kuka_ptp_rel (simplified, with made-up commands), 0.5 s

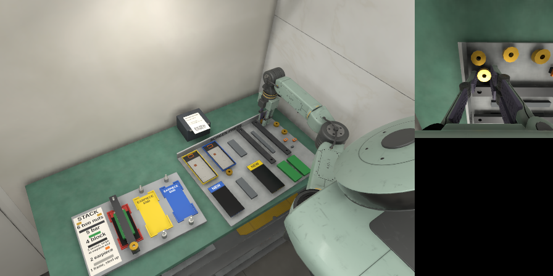R joints 62 95 -90 61 -85 93 87, 783 -341 34, 0 0 -100, -100 -4 0, 26. Torso joints 588. Base. Camera 62 479 1021, 56 -39 -73, -53 -84 4

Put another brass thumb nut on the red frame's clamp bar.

PTP_REL {A1 -0.50, A2 2.67, A3 1.41, A4 -1.30, A5 1.58, A6 2.65, A7 -1.01}
GRIP(23.3)
